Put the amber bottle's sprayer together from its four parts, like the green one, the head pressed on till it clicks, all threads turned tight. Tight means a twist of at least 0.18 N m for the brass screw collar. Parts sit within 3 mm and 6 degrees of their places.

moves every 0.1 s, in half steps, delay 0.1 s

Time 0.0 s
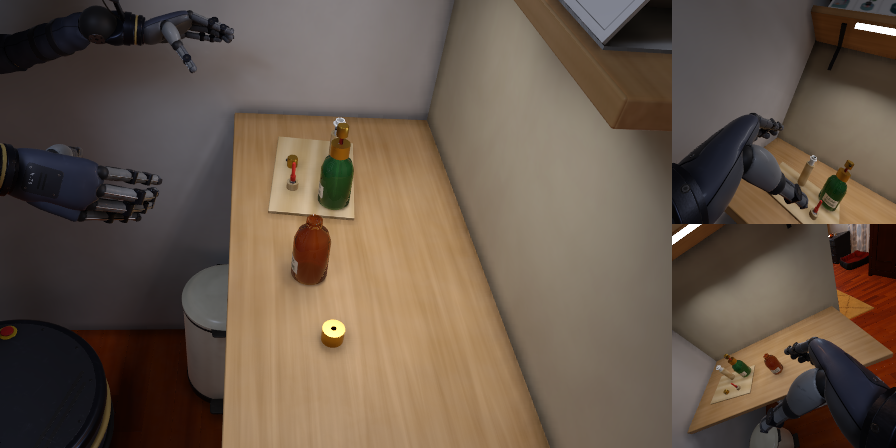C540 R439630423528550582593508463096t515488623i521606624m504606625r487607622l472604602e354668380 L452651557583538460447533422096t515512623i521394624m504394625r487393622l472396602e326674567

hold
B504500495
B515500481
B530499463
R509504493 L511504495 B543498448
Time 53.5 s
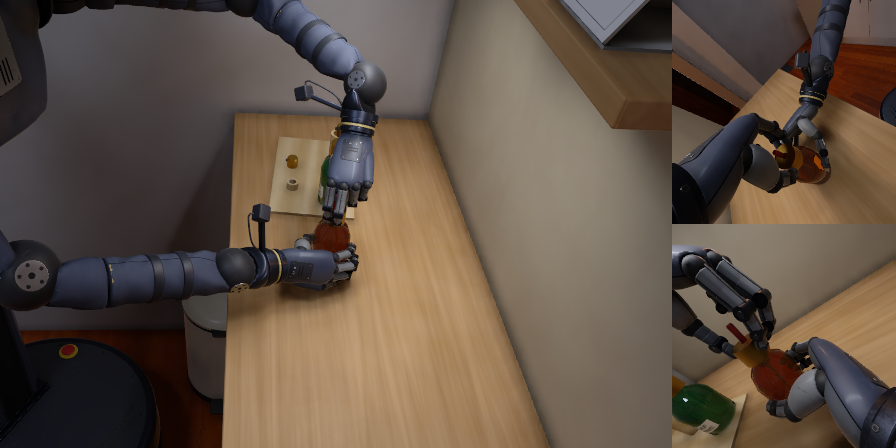C540 R518700470535534587593500463059t515510624i522582625m504584625r488584621l472580610e411661402 L518678470500600500515500599036t515479624i524428626m505428625r490457556l478458551e471615548

L500500502502428500500t500504500i500495500r500504504l501502505
L498498500500426500500m501497500r500501505l500501504e488464532
L498500500498434500500r500501503l501502504
L500498498500438500500r500499504l500501504
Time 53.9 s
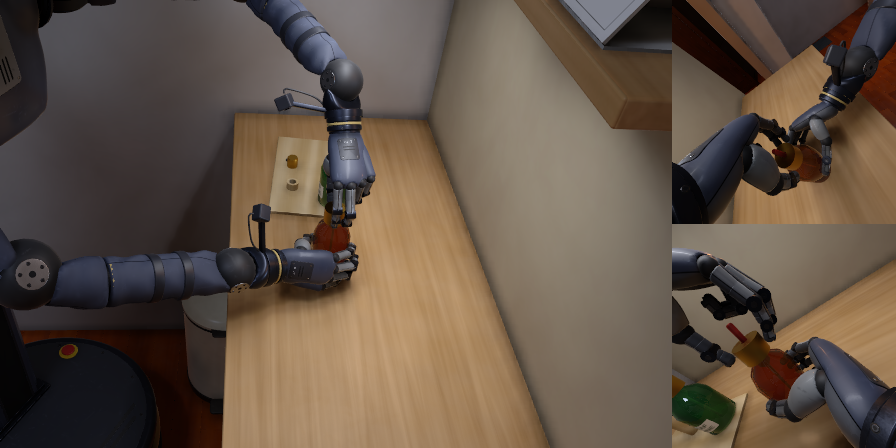C540 R518700470535534587593500463059t515510624i522582625m504584625r488584621l472580610e412661402 L518678470500600501471499596047t515484624i524422626m506422625r490460560l478460554e468610555

L500500498500438500500l501501504e500470504
L498498498500434500500r500499503
L498498498500432500500r500500502
L500500498500430500500
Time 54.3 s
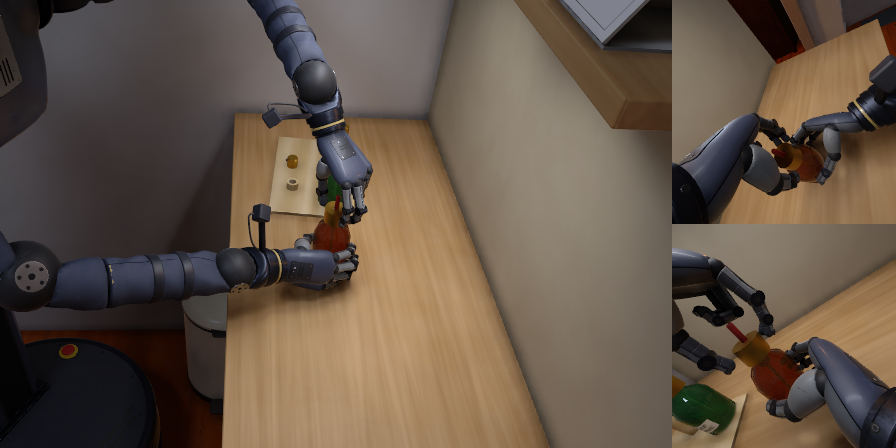C540 R518700470535534587593500463059t516510624i521582625m504584625r488584621l472580610e411661402 L518678470499600500432499573047t515484624i524422626m506422625r490459564l479461559e468605556

L502500500500420498500r500501501
L502498498500404498500r500501501e524514449
L502500498500392500500
L500500498502388500500e534514411
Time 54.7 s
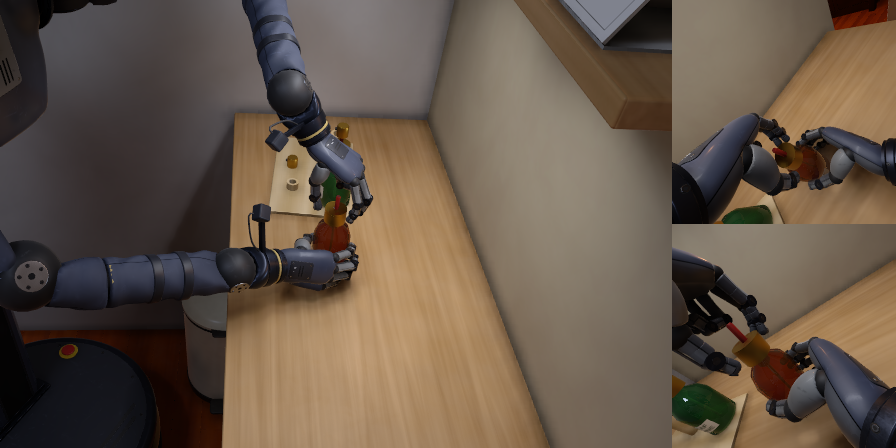C540 R518700470535534587593500463059t516510624i521582625m504584625r488584621l472580610e411661402 L518678470500600500402500522047t515484624i524422626m506422625r490459566l479461559e471607550

L500500498502386500500
L500500498502386500500e524518400
L498502498502386502500
L498500498502384502500e510522402
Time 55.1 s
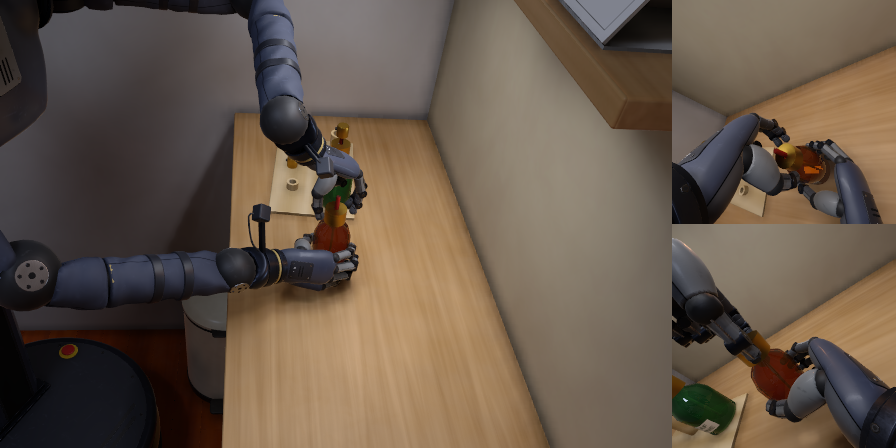C540 R518700470535534587593500463059t516510624i521582625m504584625r488584621l472580610e412661402 L518678469501600499417500443047t515484624i524422626m506422625r490460566l479461559e476611532

L496502500500384504500e507504407
L498502500500386502500e505476409
L500498498500410500500t500491500i500509499m500508500e502470429
L500496498500454500500t500488500i500513499m500512500
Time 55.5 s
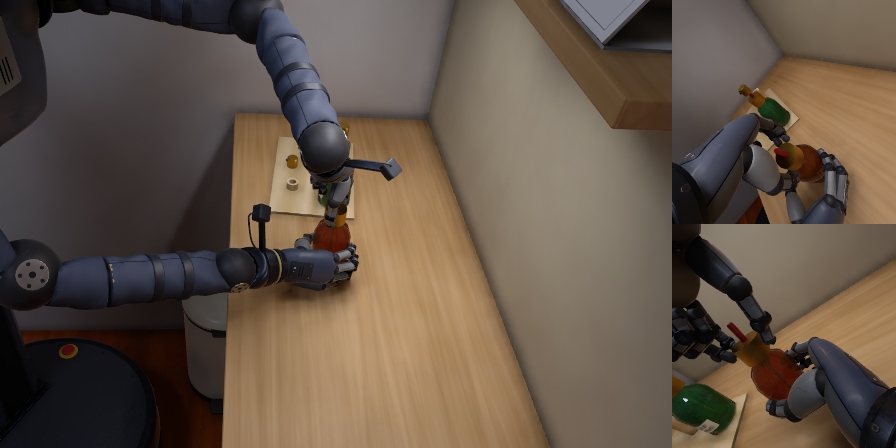C540 R518700470535534587593500463059t516510624i521582625m504584625r488584621l472580610e412661402 L518678470500600500487500401047t515484624i524422626m506422625r490460566l479461559e478611512

L498498500500486502500t500488500i500512500m500512500
L498500502t500498499i500501499m500499499
Lt501491497i499502498m500500498r500500498l500499498
Lt502485496i499505498m499503498r500500497l500500497
